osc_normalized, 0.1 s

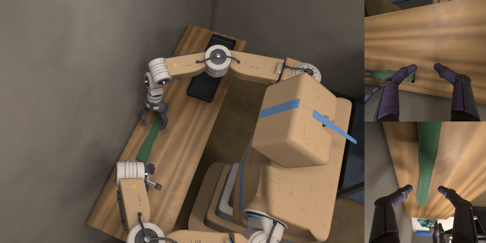R 510 -53 65, -3 37 -93, -100 -9 0, 55, tips 0 -36 146, 0 36 147. L 423 169 91, -7 -24 -97, 1 97 -24, 36, tips 0 27 146, 0 -26 146. Base. Camera 198 368 1179, 17 -39 -90, -93 -38 -1

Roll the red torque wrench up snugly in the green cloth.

[0.002, 0.001, -0.038, 0.000, 0.001, -0.007, 0.14, 0.000, 0.000, 0.000, 0.000, 0.000, 0.000, 0.000, 0.000, 0.000, 0.000, 0.000, 0.000, 0.43, 0.000, 0.000, 0.000, 0.000, 0.000, 0.000, 0.000, 0.000, 0.000]
